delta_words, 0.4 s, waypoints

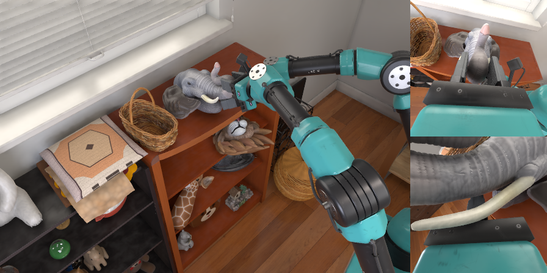R 41 821 899, -96 26 -11, -7 19 98, 0. L 57 698 871, -64 31 70, 74 0 67, 39. Camera 1257, -3 74 67, 100 4 0

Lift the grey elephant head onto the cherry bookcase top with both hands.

R left 14 down 26 away 16 tipleft 1 open 1 L left 14 down 31 away 15 tipaway 0 close 10
